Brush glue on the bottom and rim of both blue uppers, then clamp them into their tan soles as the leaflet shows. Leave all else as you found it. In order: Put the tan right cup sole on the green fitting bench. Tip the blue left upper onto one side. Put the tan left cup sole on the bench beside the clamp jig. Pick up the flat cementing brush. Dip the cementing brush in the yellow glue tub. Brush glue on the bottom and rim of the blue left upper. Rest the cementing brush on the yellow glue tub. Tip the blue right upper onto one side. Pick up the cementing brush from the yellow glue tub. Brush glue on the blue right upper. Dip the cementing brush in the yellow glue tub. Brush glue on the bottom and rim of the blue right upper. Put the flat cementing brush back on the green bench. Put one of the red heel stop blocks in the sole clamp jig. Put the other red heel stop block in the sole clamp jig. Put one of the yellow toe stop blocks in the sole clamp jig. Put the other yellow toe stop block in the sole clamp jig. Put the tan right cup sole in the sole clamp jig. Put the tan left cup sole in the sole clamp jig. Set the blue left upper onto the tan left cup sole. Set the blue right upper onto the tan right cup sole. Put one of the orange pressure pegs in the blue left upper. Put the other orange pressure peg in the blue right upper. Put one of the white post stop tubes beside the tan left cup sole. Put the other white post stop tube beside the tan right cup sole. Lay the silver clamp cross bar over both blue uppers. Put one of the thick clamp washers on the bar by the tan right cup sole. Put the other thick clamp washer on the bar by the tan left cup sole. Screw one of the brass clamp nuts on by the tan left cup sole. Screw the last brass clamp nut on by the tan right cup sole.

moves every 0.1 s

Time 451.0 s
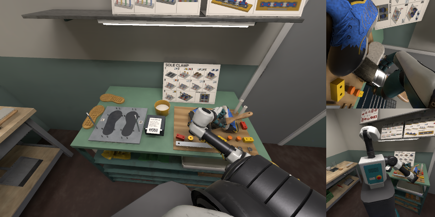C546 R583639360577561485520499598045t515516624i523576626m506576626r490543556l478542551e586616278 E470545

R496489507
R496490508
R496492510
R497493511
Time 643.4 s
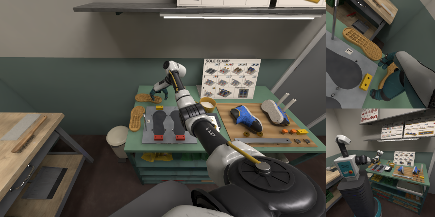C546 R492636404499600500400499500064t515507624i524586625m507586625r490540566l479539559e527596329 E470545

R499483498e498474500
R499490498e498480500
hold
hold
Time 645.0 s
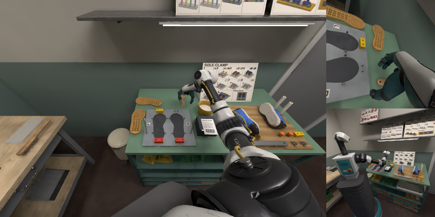C546 R539639406499600498417500555064t515507624i524586625m507586625r490540566l479539559e565602318 E470545

R564498499501524500500
R563498498501524499500
R558498498501522499500
R546497499501517499500
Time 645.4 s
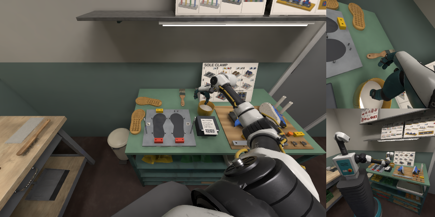C546 R564639406499600499439500579064t515507624i524586625m507586625r490540566l479539559e585594309 E470545

R533497499501512499500
R517498499501507499500
R505498499
R500498499
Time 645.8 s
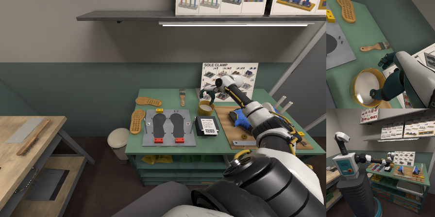C546 R571638406500600501446500584064t515507624i524586625m507586625r490540566l479539559e590589306 E470545

hold
hold
hold
hold
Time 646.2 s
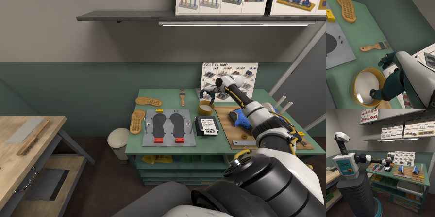C546 R571638406500600500446500584064t515507624i524586625m507586625r490540566l479539559e590589306 E470545

B500497496
B499491489
B498485482
B496479475
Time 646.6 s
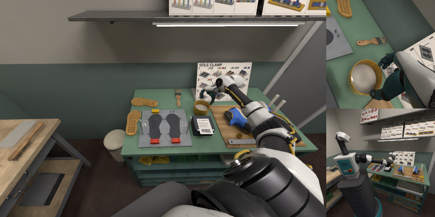C546 R572638406500600500446500584064t515507624i524586625m507586625r490540566l479539559e590590307 E470545

B495473468
B495468462
R500497498500500500500 B494465456
B493462453
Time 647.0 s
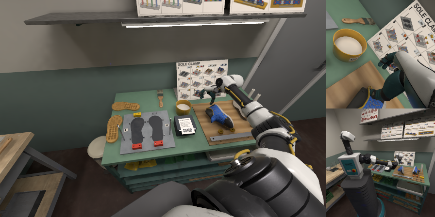C546 R572639406500600500446500584064t515507624i524586625m507586625r490540566l479539559e587589307 E470545

B493460451
B493458448
R499498498 B493457447
B493458449
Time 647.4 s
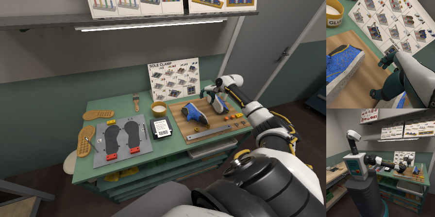C546 R571638406500600500446500584064t515507624i524586625m507586625r490540566l479539559e587589307 E470545

B493461452
B493463454
B494466458
B495470463
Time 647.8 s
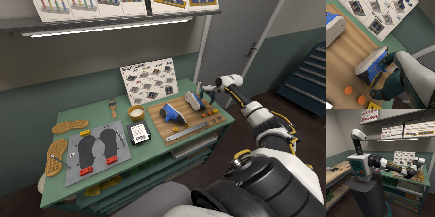C546 R571638406500600500446500584064t515507624i524586625m507586625r490540566l479539559e587589306 E470545

B496475470
B497480477
B498486483
B499493491
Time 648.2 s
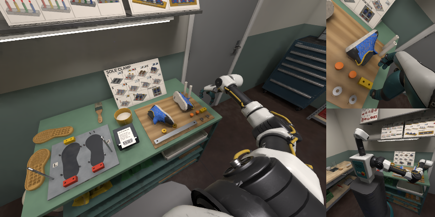C546 R570638405500600500446500584064t515507624i524586625m507586625r490540566l479539559e589589306 E470545

hold
hold
hold
hold
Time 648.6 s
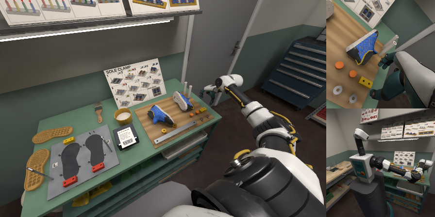C546 R571638406500600500446500584064t515507624i524586625m507586625r490540566l479539559e591589306 E470545

hold
hold
hold
hold
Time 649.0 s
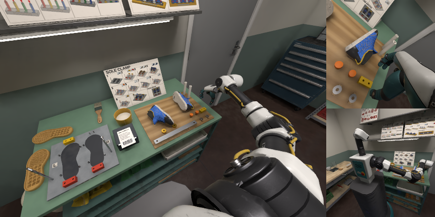C546 R571638406500600500446500584064t515507624i524586625m507586625r490540566l479539559e590589306 E470545

R500503499t500506500i500493500m499494500
R502509500500499500500t500512500i500487500m499488500
R502512501500498500500t500512500m500488500
R501510501t500502500i499499500m500499500
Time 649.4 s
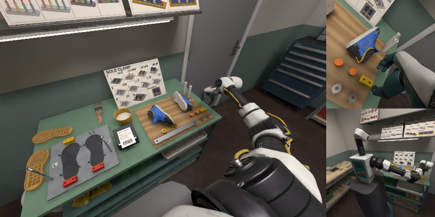C546 R572643406500600500444500583042t515518624i524574625m506575626r490540566l479539559e588592307 E470545

R500505500t500509499i499496500m500496499r500500498l500500499
Rt500503500i500498500m500497500r500501500l501500500
Rm500496500r500500501
R500498498t500505499i500496499m500496499r499500500
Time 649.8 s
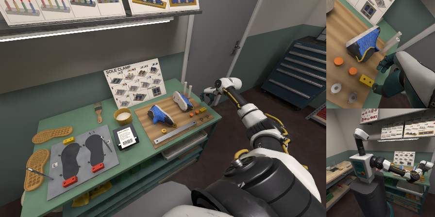C546 R572644407500600500444500583036t515521624i524573625m506573625r490540566l479539559e587593307 E470545

Rt500499500i500499500m500499500r499500500
R499505499t500499500i500501500m500501500
R498518498
R497528497i500501500m500501500r501500500
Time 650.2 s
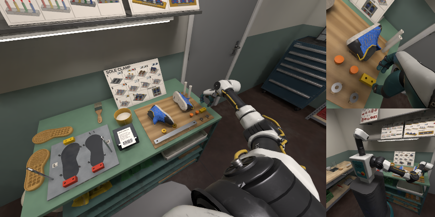C546 R572649406500600500444500583036t515521624i524573625m506573625r490540566l479539559e585595307 E470545

R497532497
R498530498
R498526498
R498518498
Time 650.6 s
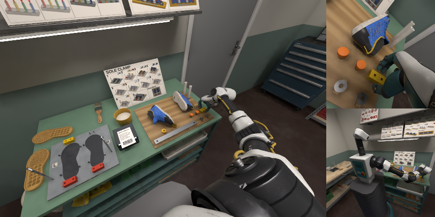C546 R571662406500600500444500583036t515521624i524573625m506573625r491540566l479539559e580601308 E470545

hold
R500500499
hold
hold
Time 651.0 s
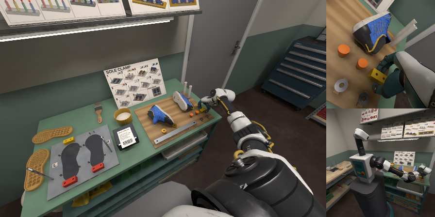C546 R572663406500600500444500583036t515521624i524573625m506573625r491540566l479539559e578602308 E470545

Rt500504500i500496500m500495500
hold
Rt500504500i500496500m500495500
Rt500504500i500496500m500495500
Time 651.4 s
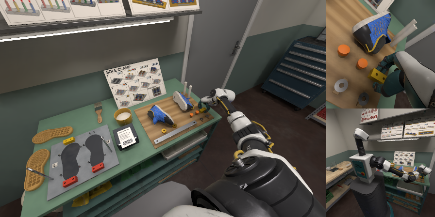C546 R572663406500600500444500583028t515525624i524568625m506567625r491540566l479539559e578602308 E470545

Ri500496500m500495500
Rt500503500i500496500m500495500
Rt500504500i500496500m500495500
Rt499499500i500496500m500501500
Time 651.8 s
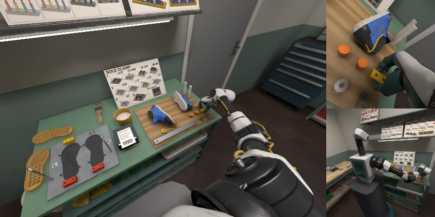C546 R572663406500600500444500583021t516527625i524564625m506563626r491540566l479539559e578602308 E470545

Rt500501500i499500500m500499500
Rt500509498i499497499m500495498r499500499l500500499
Rt502518495i499494498m500491497r500500497l500500497
Rt502523493i499491497m499489495
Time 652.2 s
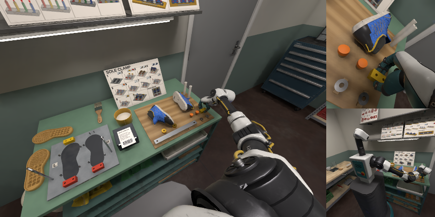C546 R572663406500600500444500583019t516529624i523564625m507563626r490540564l479539558e578602308 E470545

Rt502521493i499491497r500500497
Ri499490497m499488495r500500497l501500498
R499491498l501501498
R499480498m500489496r500500497l500501498
